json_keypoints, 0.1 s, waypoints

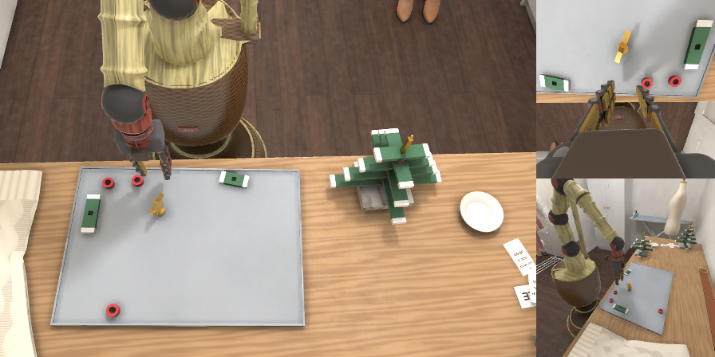R 453 -42 86, 0 1 -100, 4 -100 -1, 43. Base. Camera 955 174 1080, -43 5 -90, 3 100 4
{"arm": {"points": [453.0, -43.5, 206.3, 451.3, -10.7, 86.6, 453.9, -74.1, 86.0]}, "base": [0.0, 0.0, 0.000]}

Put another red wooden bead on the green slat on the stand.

{"arm": {"points": [452.7, -69.1, 200.1, 452.5, -38.7, 79.8, 453.5, -102.1, 80.5]}, "base": [0.1, -0.1, -0.001]}
